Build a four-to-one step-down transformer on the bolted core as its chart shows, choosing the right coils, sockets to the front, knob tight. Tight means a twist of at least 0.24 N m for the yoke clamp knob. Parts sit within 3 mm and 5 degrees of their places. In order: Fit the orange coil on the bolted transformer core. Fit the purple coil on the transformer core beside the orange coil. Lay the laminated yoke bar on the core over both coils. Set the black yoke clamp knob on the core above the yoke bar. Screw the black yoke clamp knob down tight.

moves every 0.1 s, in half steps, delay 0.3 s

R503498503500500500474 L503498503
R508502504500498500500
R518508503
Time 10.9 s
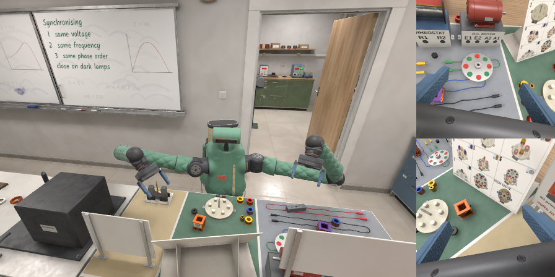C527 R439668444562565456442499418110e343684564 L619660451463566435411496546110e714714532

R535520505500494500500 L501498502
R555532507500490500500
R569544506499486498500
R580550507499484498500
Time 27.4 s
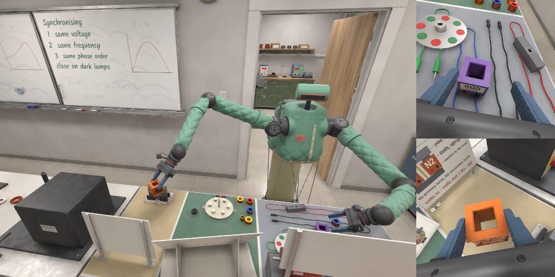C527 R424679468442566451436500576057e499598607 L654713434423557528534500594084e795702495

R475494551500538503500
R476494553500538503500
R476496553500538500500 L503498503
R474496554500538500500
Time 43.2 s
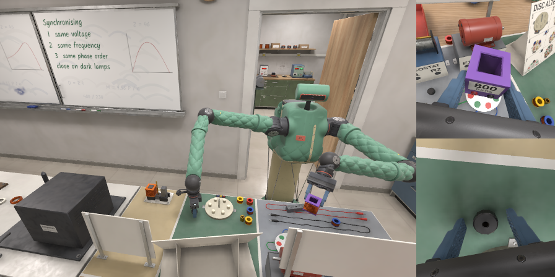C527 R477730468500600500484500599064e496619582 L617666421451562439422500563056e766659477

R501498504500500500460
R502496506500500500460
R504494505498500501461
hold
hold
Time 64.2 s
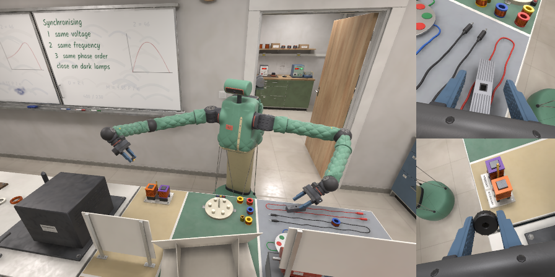C527 R379672521562577485477500403035e374665648 L628721475421560489486500599060e741660584

hold
R498498504 L497496503
R495498507 L495494504
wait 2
L500498503
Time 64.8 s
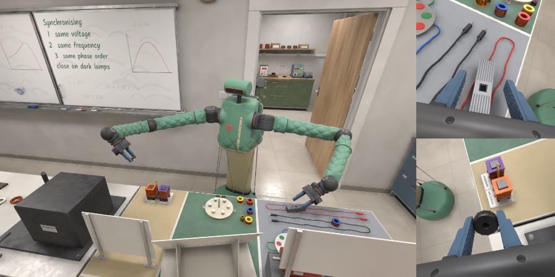C527 R378672521562577485477500403035e374665648 L628720475421561489486500599060e741660584

L498506501
L498514501500500497500
L497524503
L494532502
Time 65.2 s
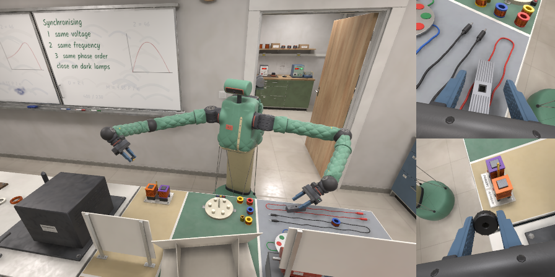C527 R378672522562577485477500403035e374665648 L628721475421561489486500599060e741660583

L493528501
L494516499500500500500
L497506503
R498498504
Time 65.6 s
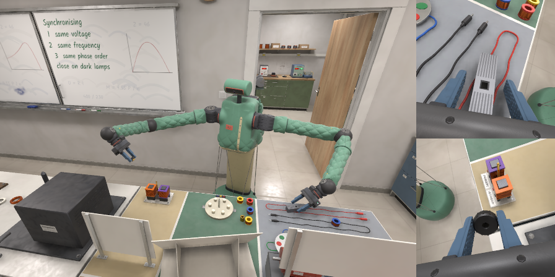C527 R378672522562577485477500403035e374665648 L627727475422562489486500599060e740659582

hold
hold
R500498503 L500500503500500500460
L500500503500500500460
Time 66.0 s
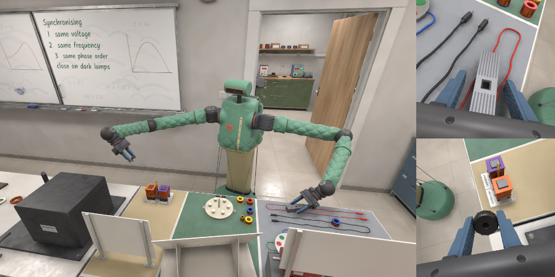C527 R378673522562577485477500403035e374665648 L626729475422561489486500599060e740659580

L500500503500500500460
L500498503500500500468
hold
hold
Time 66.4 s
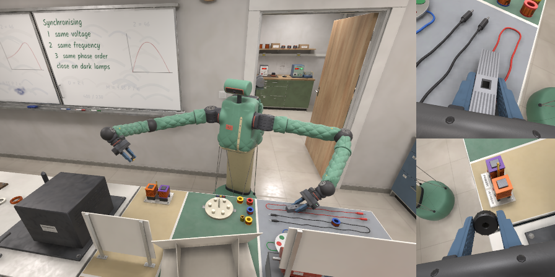C527 R378673522562577485477500403035e374665648 L626729475422561489486500599030e740659580

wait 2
L500486503
L500470503
L498444501
L500424503
L498400504
L495386504e497504500
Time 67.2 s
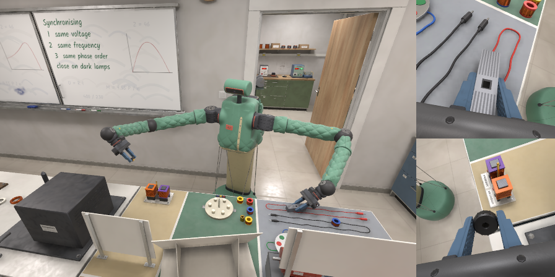C527 R378673521562577485477500403035e374665648 L627726474422562489486499599030e740659581

L480386503
L458392505498502501500
L429420508500504500500
L406444511500504500500
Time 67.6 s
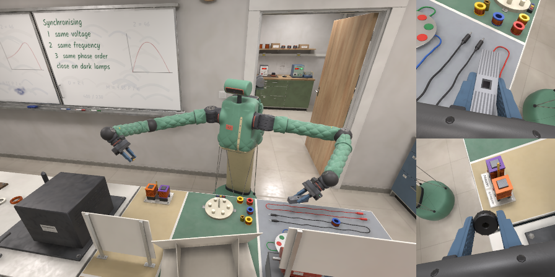C527 R378672522562577485477500403035e374665648 L626706475422562489486500599030e741660584

L393468514498504501500
L390482514500504503500
L390486517500506503500
L392488515
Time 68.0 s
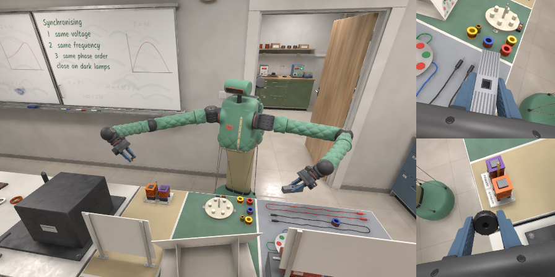C527 R378673522562577485477500403035e374665648 L612692476422562491488500599030e738656577

L389488515500504500500e445462413
L390488514500504500500e440460412
L389488515498504501500e431460411
L392490515498504501500e425460414
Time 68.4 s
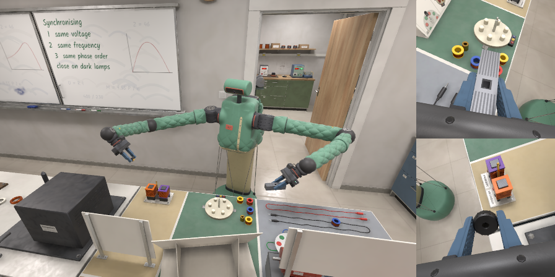C527 R378673522562577485477500403035e374665648 L588691479421561493491500600030e730650562

L392488515498506501500e421460415
L392488515e414464415
L392490515500504500500e412462419
L392490515500504500500e403460421
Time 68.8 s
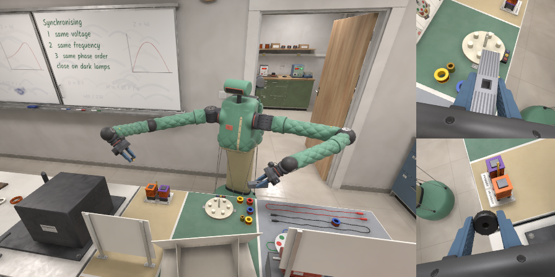C527 R378673522562577485477500403035e374665649 L561690482421562496495500600030e714639541

L392488512498504501500e399466425
L390488514498504501500e397472429
L390488514498504501500e389472433
L395488513500504503500e391472441
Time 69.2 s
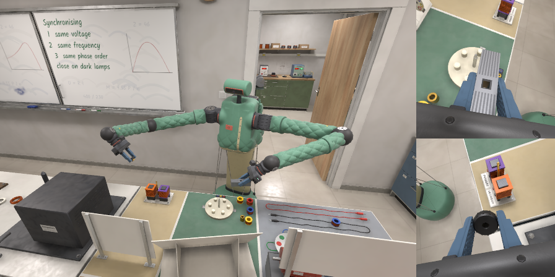C527 R378673522562577485477500403035e374665649 L536689485422562499499500600030e695631526

L392488512500504503500
L396490512500504500500
L394488511500504500500
L392488512498504501500
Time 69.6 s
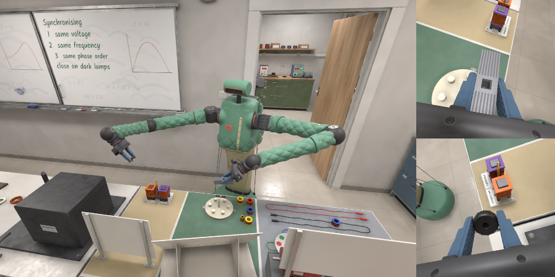C527 R378673522562577485477500403035e374665649 L515688488421562502502500600030e678624517

L392488512498504501500e380496463
L394488511500504503500e380498468
L395488513500504503500e385510472
L396486512498504501500e385520475
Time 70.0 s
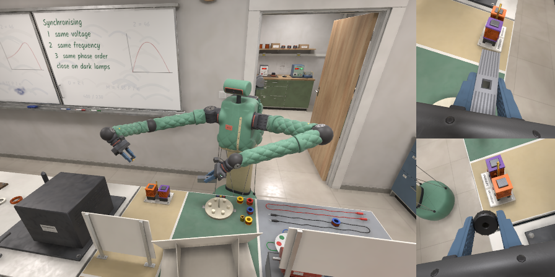C527 R378673522562577485477500403035e374665649 L488687491422562505506500600030e649618507

L395488510e384520480
L394488511500504503500e382524484
L394486511500504503500e382530487
L395486510498504501500
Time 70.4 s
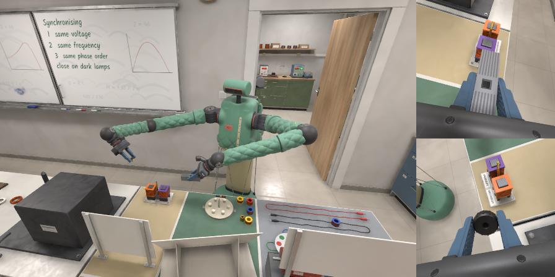C527 R377673522562577485477500403035e373665649 L463686494422562507509500600030e626617503

L395488510498504501500
L394488511
L396486512500502503500
L404490511500504503500
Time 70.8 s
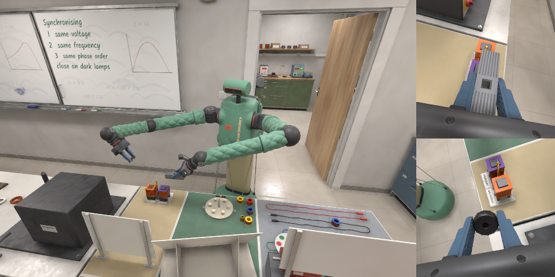C527 R377673522562577485477500403035e373665649 L439685496422562510513500599030e603620503

L438510506
L473528501
L496528498
L503518497498500501500
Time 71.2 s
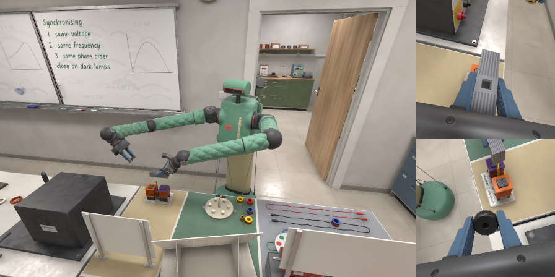C527 R377673522562577485477500403035e374665649 L417685499423562513516499599030e584626504

L504506499e479532499
Le483522501
hold
hold
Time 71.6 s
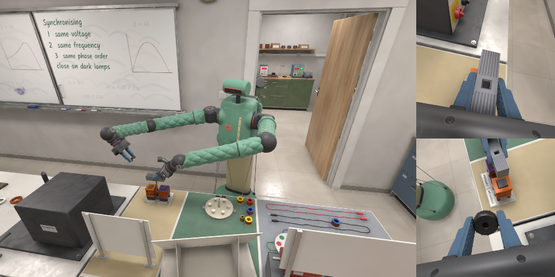C527 R378673522562577485477500403035e373665649 L415692499422562512516500599030e582629504

hold
hold
L506492501
L508492501
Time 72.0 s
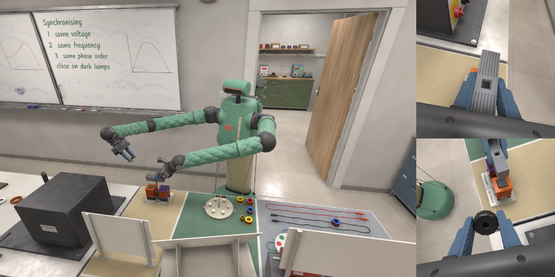C527 R377673522562577485477500403035e373665649 L414692499422562512516500599030e581629504

L508492501
hold
hold
L504492502
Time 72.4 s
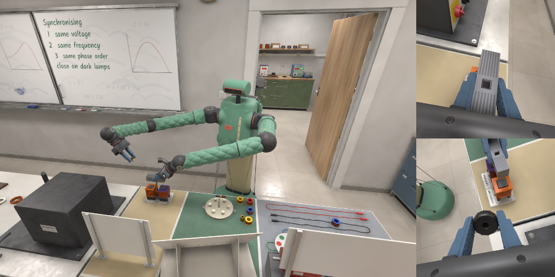C527 R378673522562577485477500403035e373665649 L415692499422562512515500599030e582629504

L504492502500500503500
L503494500
L502498499
L501502502
L503504503
L504504502
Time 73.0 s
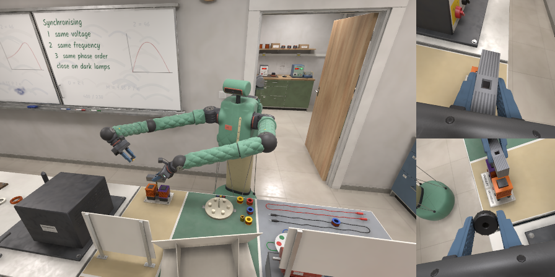C527 R378673522562577485477500403035e373665649 L415692499422561512515500599030e582629504

L504504502
L504504502
L504504502
L504504502
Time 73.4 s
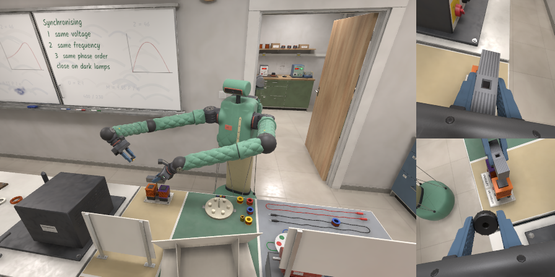C527 R378673522562577485477500403035e373665649 L415695498422561512516500599030e582631504

L504502502
L504502502
L503504503
L503504503
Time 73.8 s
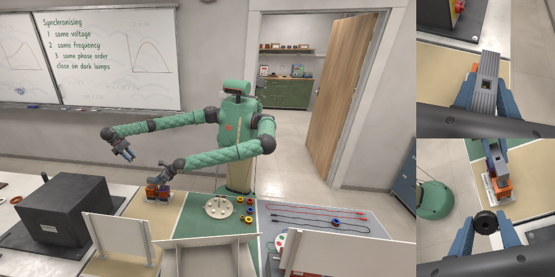C527 R378673522562577485477500403035e373665649 L415698498422561512516500599030e582633504

L504504502
L504504502
L505504503
L505502503
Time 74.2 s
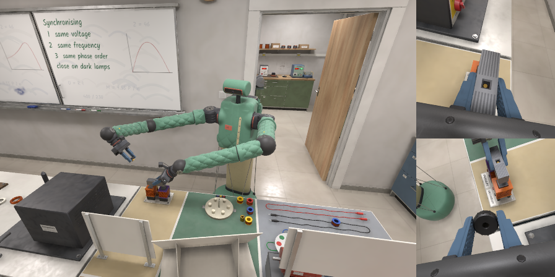C527 R378673522562577485477500403035e373665649 L415700498422561512516500599030e581634504

L504502502
L504504502
L503504503
L503502503
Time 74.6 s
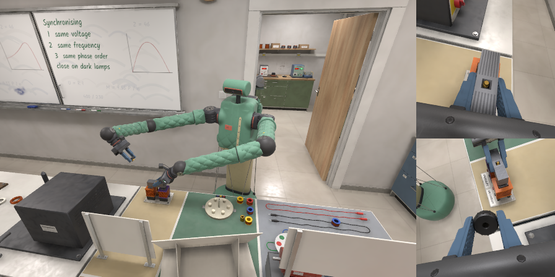C527 R378673522562577485477500403035e373665649 L415702499422561512516500599030e581635503

L504502502
L504504502
L504504502
hold
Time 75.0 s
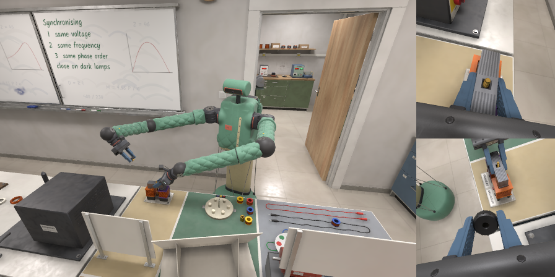C527 R378673522562577485477500403035e373665649 L415705499422561512516500599030e581636503

hold
hold
L504494502
hold
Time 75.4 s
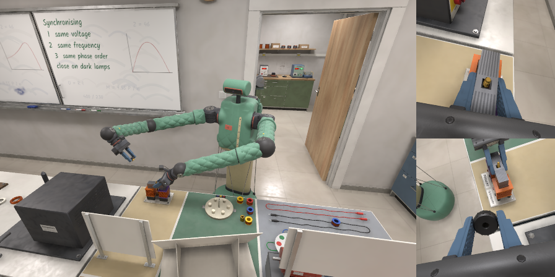C527 R378673522562577485477500403035e374665649 L415705499422561512515500599030e581637503

hold
hold
hold
L505492503
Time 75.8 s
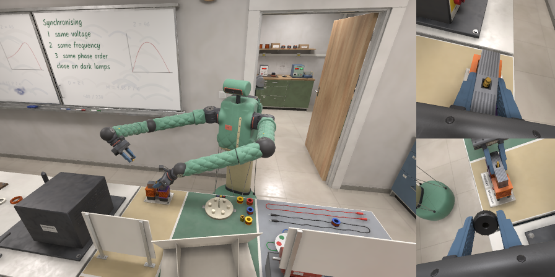C527 R378673522562577485477500403035e374665649 L415705499422561512516500599030e581637503

hold
hold
hold
hold
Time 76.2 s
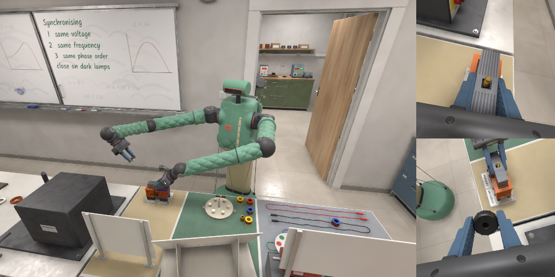C527 R378673522562577485477500403035e374665649 L415705499422561512515500599030e581637503

hold
hold
hold
L504496502500500500520
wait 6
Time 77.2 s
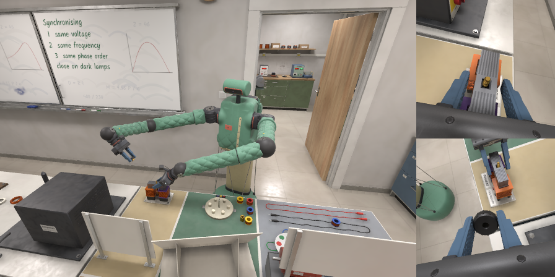C527 R378673522562577485477500403035e373665649 L415705499422561512515500599050e581637503

L503496503
hold
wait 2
L503496503
L501496504
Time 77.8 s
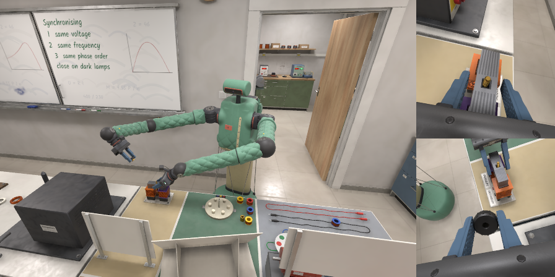C527 R378673522562577485477500403035e374665649 L415705499422561512515500599050e581637503

hold
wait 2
R510498497501500504500 L509490498
R521502491502500509500 L516482497
R535506482503500516500 L523464497
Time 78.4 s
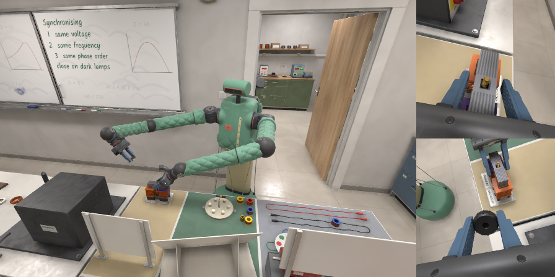C527 R378673522562577485477500403035e374665649 L415705499422561512515500599050e581637503

R545510476504500525500 L527444496
R559514468507500531500 L526424497
R567516462508500535500 L526418500500498500500
R567518459509500537500 L548428502500494500500
